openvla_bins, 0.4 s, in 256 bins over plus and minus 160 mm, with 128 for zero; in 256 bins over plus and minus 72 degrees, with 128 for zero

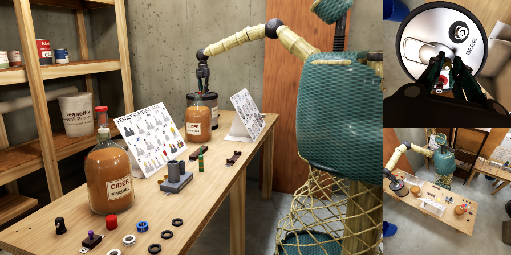R 81 -261 1984, 4 96 27, 92 7 -39, 21. Base. Camera 564, -4 -96 -27

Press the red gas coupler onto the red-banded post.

128 126 128 128 128 128 59 128 128 128
